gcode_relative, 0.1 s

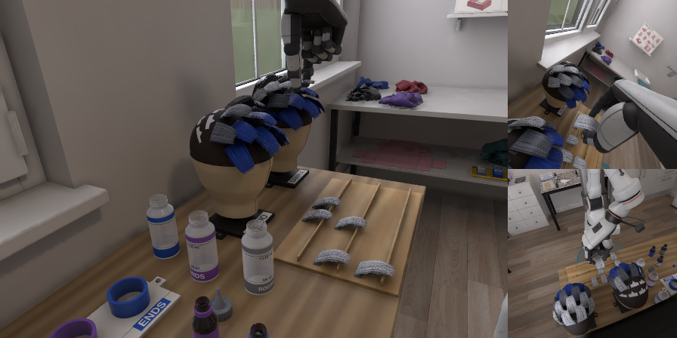R 628 -5 325, 4 0 -100, 27 -96 1, 18, tips 22 39 176, 22 92 178, 10 64 89, -14 61 79, -31 60 72. Base. Camera 160 605 449, 66 -64 -39, -71 -70 -4

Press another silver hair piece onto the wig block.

G91 G1 X10.3 Y13.8 Z6.8 A-0.1 B0.7 C0.1 S2.8
